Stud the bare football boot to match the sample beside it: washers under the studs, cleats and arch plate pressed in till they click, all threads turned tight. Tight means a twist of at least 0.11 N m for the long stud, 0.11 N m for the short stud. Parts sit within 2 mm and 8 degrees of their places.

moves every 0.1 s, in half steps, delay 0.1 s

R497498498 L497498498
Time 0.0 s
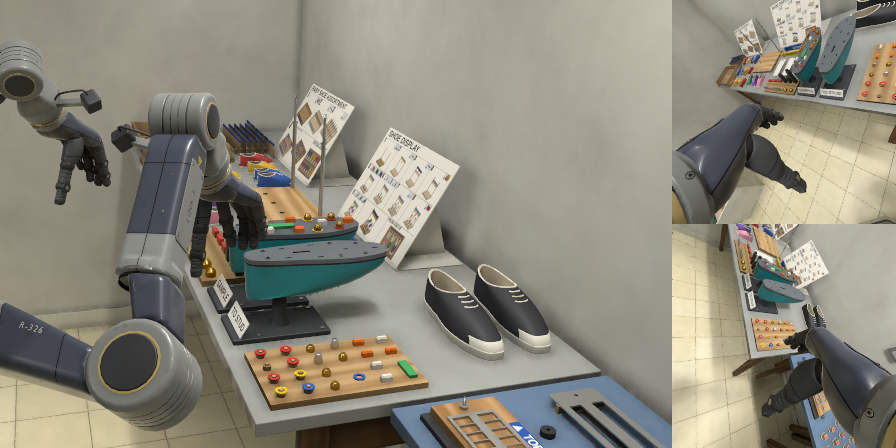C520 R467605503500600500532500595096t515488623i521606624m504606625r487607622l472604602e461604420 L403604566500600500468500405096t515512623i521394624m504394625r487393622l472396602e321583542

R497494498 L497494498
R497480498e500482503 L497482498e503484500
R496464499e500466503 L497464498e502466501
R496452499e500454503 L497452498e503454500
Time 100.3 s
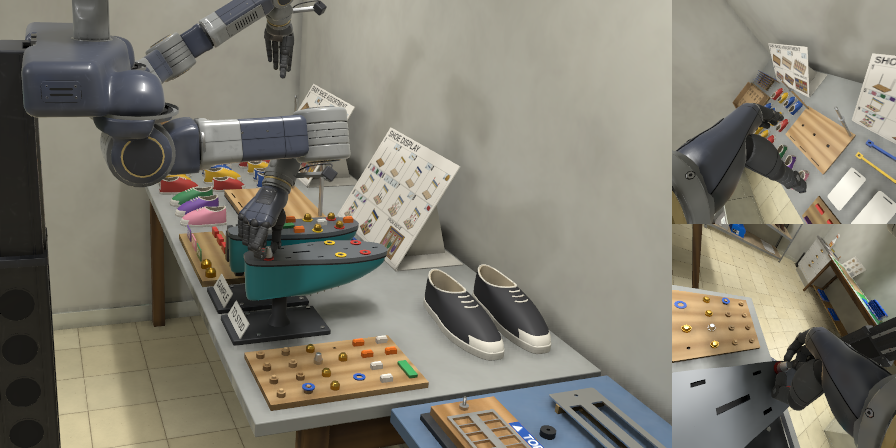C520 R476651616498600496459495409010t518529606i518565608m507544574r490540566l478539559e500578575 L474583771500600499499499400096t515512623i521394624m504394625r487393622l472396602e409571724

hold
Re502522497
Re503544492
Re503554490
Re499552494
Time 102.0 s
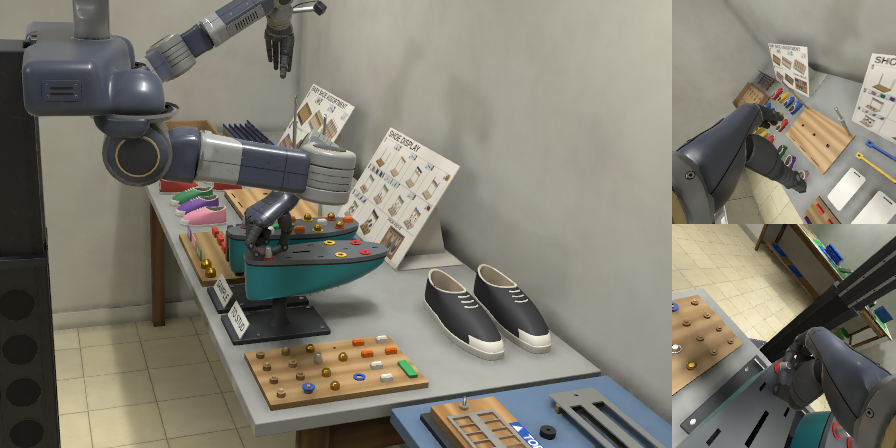C520 R476651617495600497415495448005t518532606i518560608m507544569r490540561l479540555e503593561 L474583771500600499499499400096t515512623i521394624m504394625r487393622l472396602e409571724

R500500497502614501500e492516384
R502500497502614501500m500500497r500501498l500501498
R501500496500614500500e472512381
R501502496501616498500
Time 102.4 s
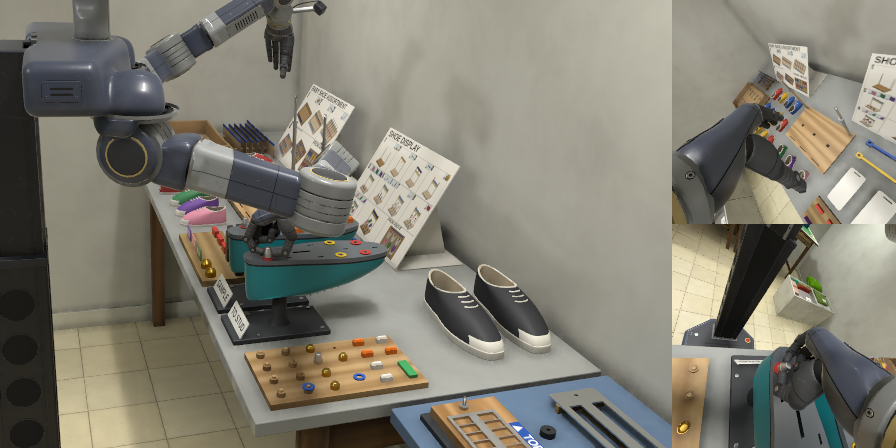C520 R477651617495600501405495530005t517532607i518560608m507544565r490541558l479540553e501596536 L474583771500600499499499400096t515512623i521394624m504394625r487393622l472396602e409571724

R501500496501606498500m500501498r500501499l500501499e466482407
R501500496503588500500
R501502496500578500500
R499502494500572500500r499501499l500501499
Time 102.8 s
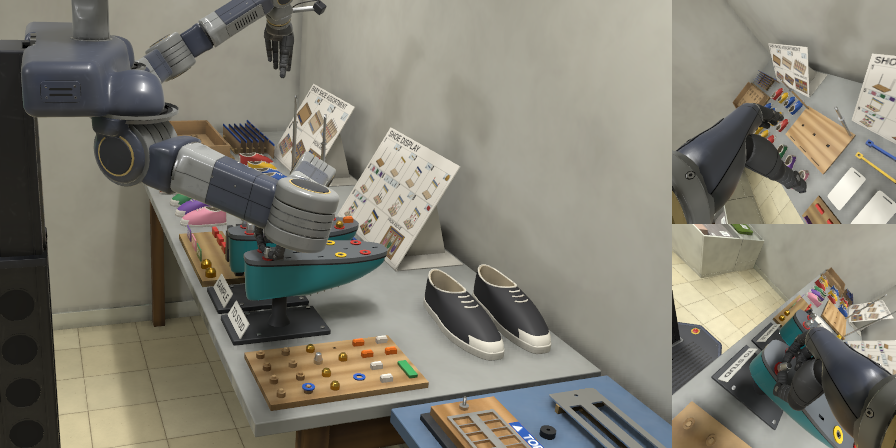C520 R478651617497600504453495588005t517532607i518560609m507545563r490541557l478541552e494593516 L474582771500600499499499400096t515512623i521394624m504394625r487393622l472396602e409571724

R496502495500568500500e487498476
R496502495500566500500e478564487
R496502495498568499500e478594497
R496502495498578499500
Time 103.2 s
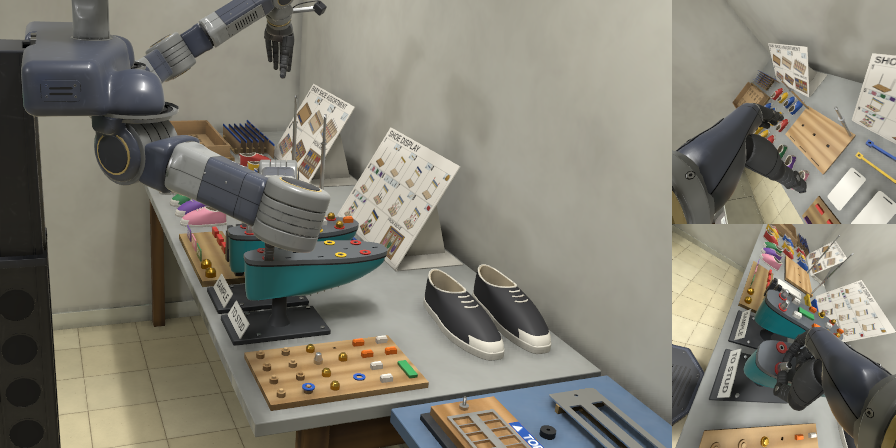C520 R478651617499600505503495600005t517532606i518560608m507545562r490542556l478542551e491594511 L474583771500600499499499400096t515512623i521394624m504394625r487393622l472396602e409571724

R498502496500588497500
R498500496501584498500
R498500496500572500500
R498500496498548499500e509536563
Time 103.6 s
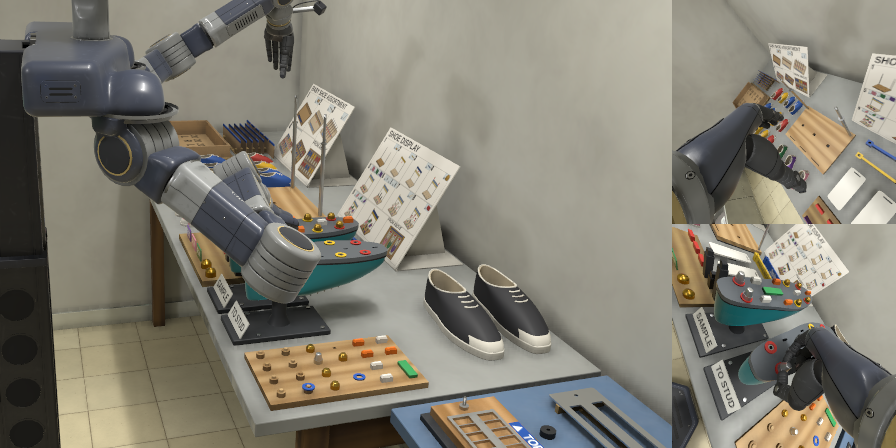C520 R478651616502600505559495580005t517532607i518560609m507545562r490542556l478542551e488614519 L474582771500600499499499400096t515512623i521394624m504394625r487393622l472396602e409571724

R498500496498522499500
hold
R500500497498500499500
hold
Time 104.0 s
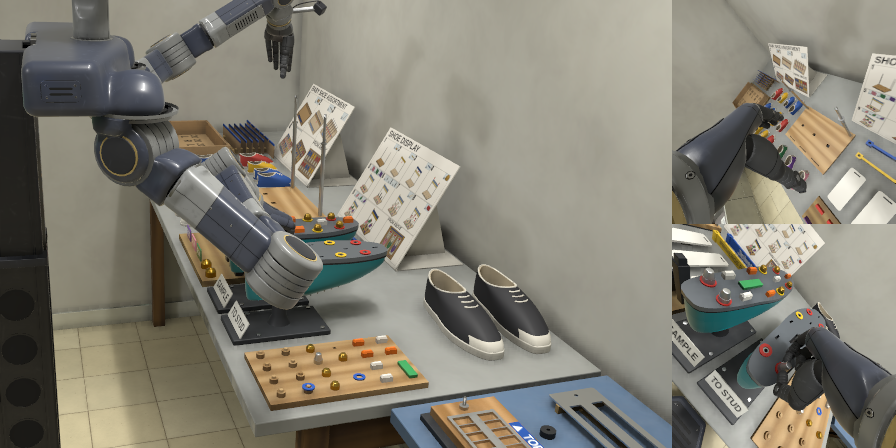C520 R478651616503600504576495565005t517532607i518560609m507545562r490542556l478542551e489619527 L474583771500600499499499400096t515512623i521394624m504394625r487393622l472396602e409571724

hold
hold
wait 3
R500500497500494500500t501506497i501493496r500501500
R501500498500484500500t500502499i500498499r500501500
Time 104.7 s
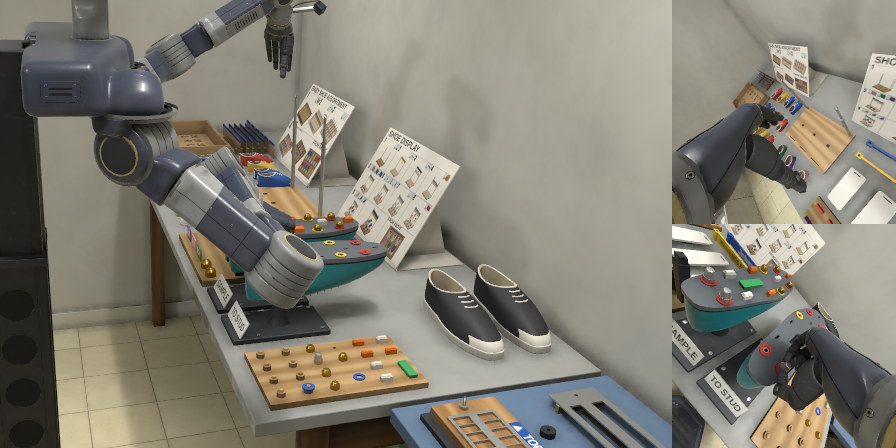C520 R478651616504600503575495566005t517532607i518560609m507545562r490542556l478542551e489619527 L474583771500600499499499400096t515512623i521394624m504394625r487393622l472396602e409571724

R501500498500464500500t500499500i500501500r500499500
R501500498500442500500t500497500i500502500r500499500e496446433
R498502499500424500500t499496501i499503500
R498502499502416501500t499496500i499503500
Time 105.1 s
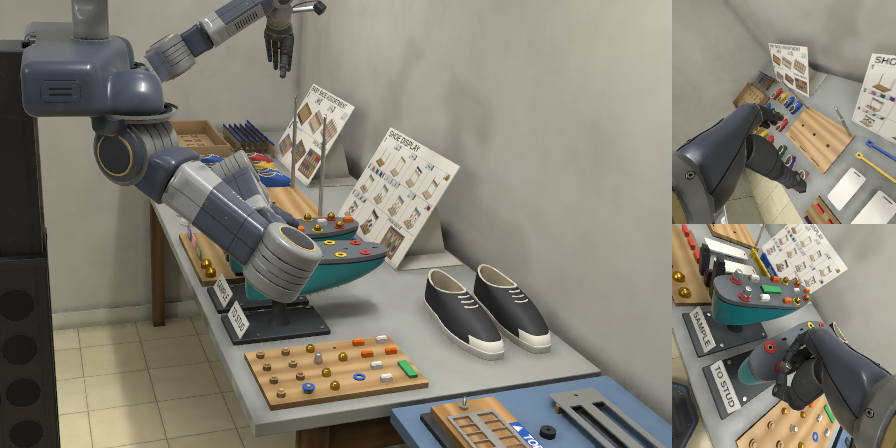C520 R478651616503600503550496587008t518530607i518562609m507545562r490542556l478542551e489613518 L474582771500600499499499400096t515512623i521394624m504394625r487393622l472396602e409571724

R498498499502418501500t500499500i500503500
R500496500502424501500i500503499m500500501r500500501l500500501
R499496502502430501500i500501499m500499505r500500503l500498503
R500498503503432500500m500498507r500499503l501498505
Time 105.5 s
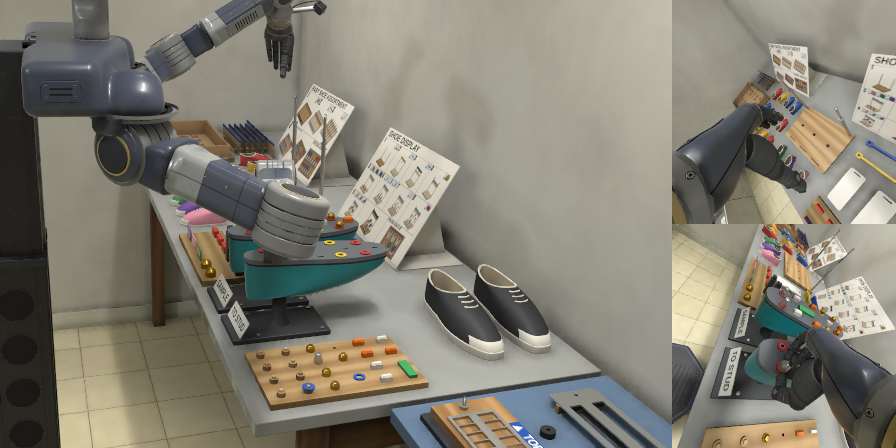C520 R478652616500600504493496600012t518528607i518565608m507545563r490542557l478542551e491594511 L474582771500600499499499400096t515512623i521394624m504394625r487393622l472396602e409571724

R499498502502422501500m500498508r500499507l501499503e510538527
R496498499502412501500m499500506l501498503
R494498501502402501500m499500505l501498503
R494500501502392501500r500500502l500499504e537508596
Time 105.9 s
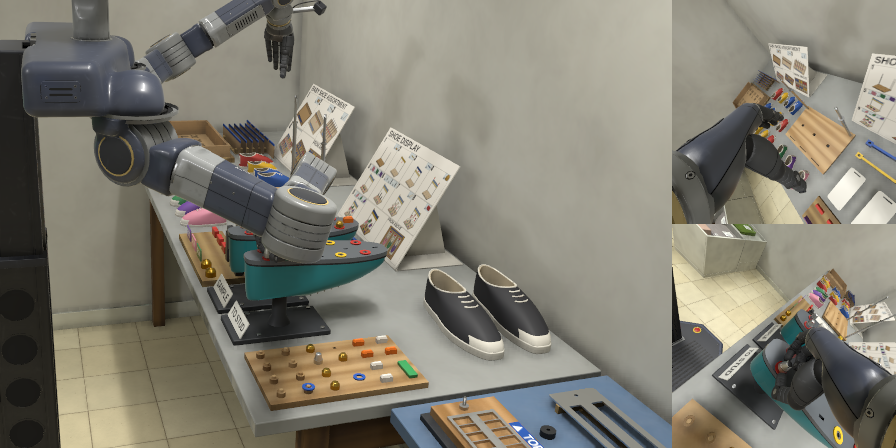C520 R478651617497600504438495578011t518528607i517565608m506543572r490540563l478539556e494597518 L474582771500600499499499400096t515512623i521394624m504394625r487393622l472396602e409571724

R494500501499386502500r500500502l500500502
R496498499500384500500l500500501e532486624
R495500497500384500500l501500501
R495500497500384497500e510476623
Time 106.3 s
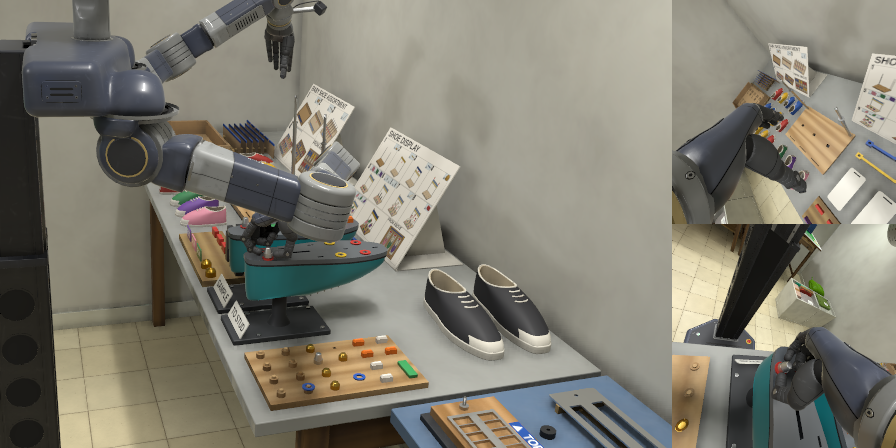C520 R477651617494600501400494505011t518528607i517565608m506543574r490540566l478539559e501598540 L474583771500600499499499400096t515512623i521394624m504394625r487393622l472396602e409571724

R496500495500384497500e504450618
R498500496500386497500e496420615
R498498496500396497500e488414600
R500498497498416499500e483432572
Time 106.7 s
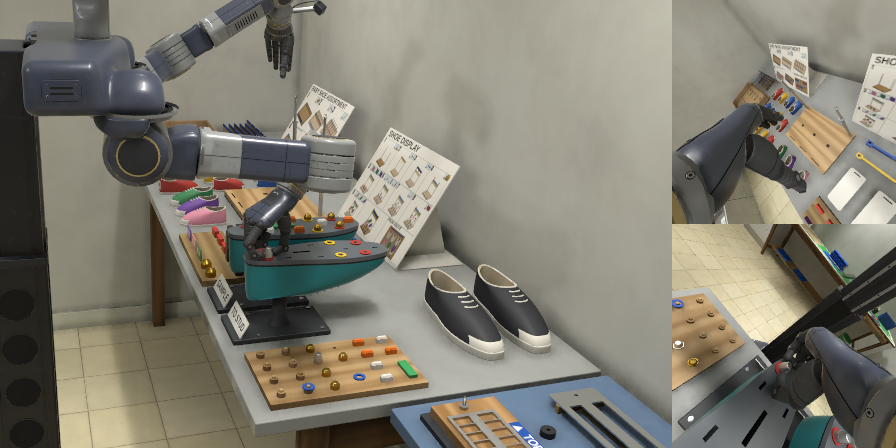C520 R476651617497600496437495422011t518528607i517565608m506543574r490541566l479539560e502583570 L474583771500600499499499400096t515512623i521394624m504394625r487393622l472396602e409571724

R499500494500444500500
R499500494500474500500
hold
hold
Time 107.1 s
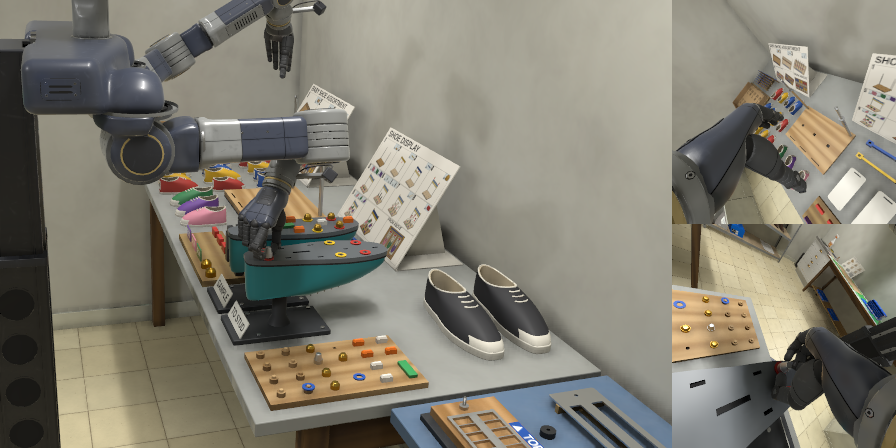C520 R476651616497600495459494409011t518528607i517565608m506543574r490541566l479539560e500579575 L474583771500600499499499400096t515512623i521394624m504394625r487393622l472396602e409571724

hold
hold
Re503526495
Re503552490
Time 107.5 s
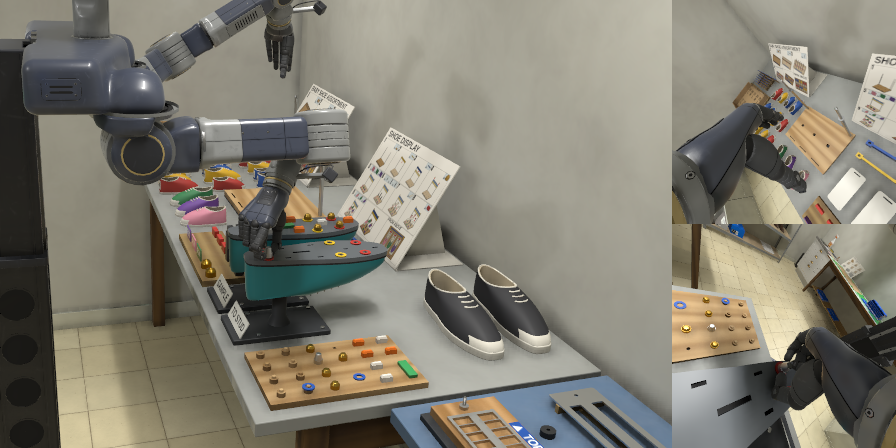C520 R476651616498600495459494409011t518528607i517565608m506543574r490541566l479539560e500579575 L474583771500600499499499400096t515512623i521394624m504394625r487393622l472396602e409571724

Re502556487
Rt500505500i501495500e500544490
hold
R498498499501502498500i501495500
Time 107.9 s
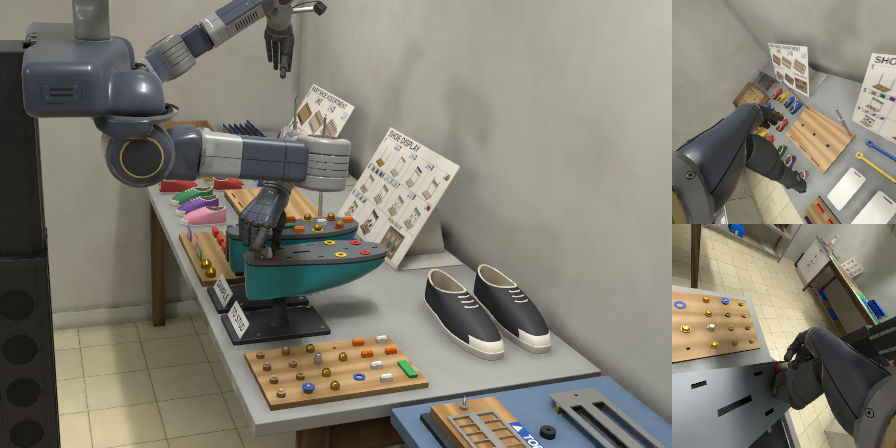C520 R476651616497600495459495409008t518530607i518563608m506543574r490541566l479539560e501589573 L474583771500600499499499400096t515512623i521394624m504394625r487393622l472396602e409571724

R498498499500506500500t500498499i500495500e499492504
R500498497500508500500t500499499i500498499
R500498497500512500500t500504497i500495497m500501498r500500498l500501498
R498500499500522500500t501508496i502492495m501500497r500500497l500500497
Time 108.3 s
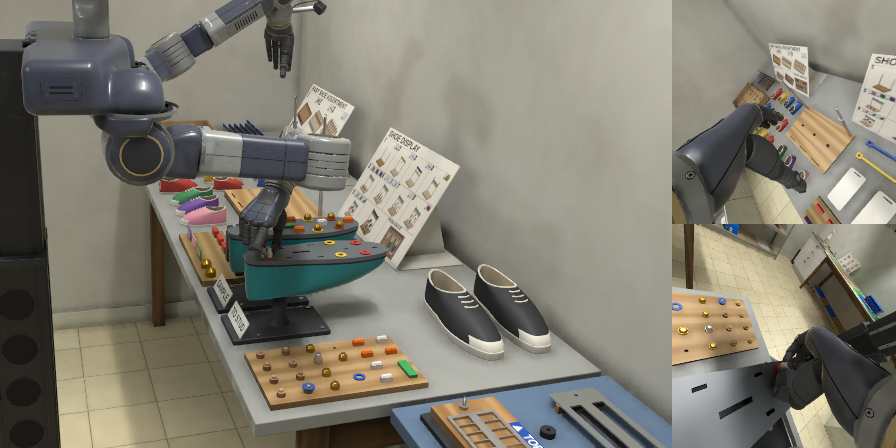C520 R476651616497600495455494411007t518530607i518560608m506543574r490541566l479539560e501589572 L474582771500600499499499400096t515512623i521394624m504394625r487393622l472396602e409571724

R498500499500542500500t501508496i502492495m501500497l501500497
R498498499501562498500t501509497i502490496m500500497r500500497l501501497e509512457
R500500500501586498500m500500497r500500497l501501498e510514434
R501500498502604501500m500500497l500500498
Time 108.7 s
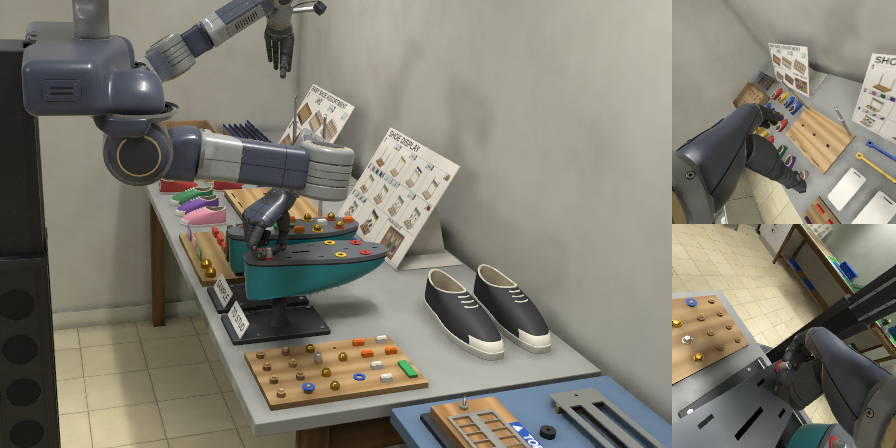C520 R476651617497600496425495434005t518532606i519560608m506543570r490541562l479540556e502591567 L474583771500600499499499400096t515512623i521394624m504394625r487393622l472396602e409571724

R501500498502612501500i501490495m500500497r500500497l500500498e503524396
R501502498500614500500e495516386
R501502498500614500500t501509496m500500497r500501497l500501498
R501502498500614500500e474516381
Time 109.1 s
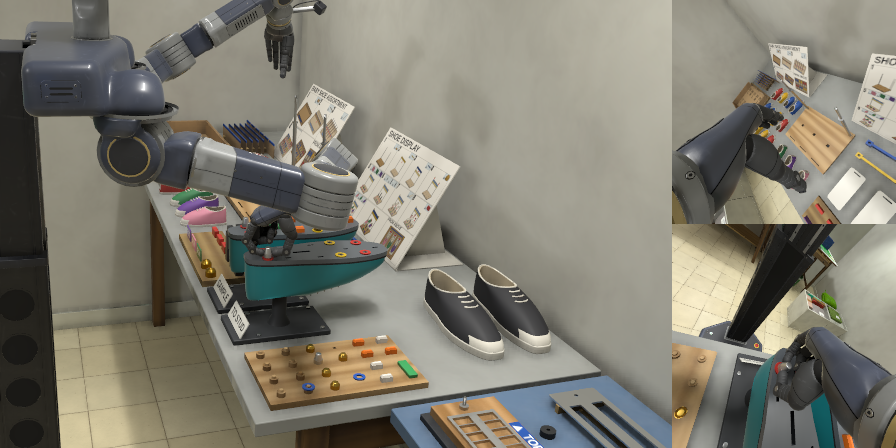C520 R477651617495600500401495511004t517532606i518560608m506543567r490540559l479540553e502595545 L474582771500600499499499400096t515512623i521394624m504394625r487393622l472396602e409571724

R502502497502614501500e467502385
R502502497503610500500m500501498r500501498l500501499
R502500497501596498500
R502500497500582500500e480464449
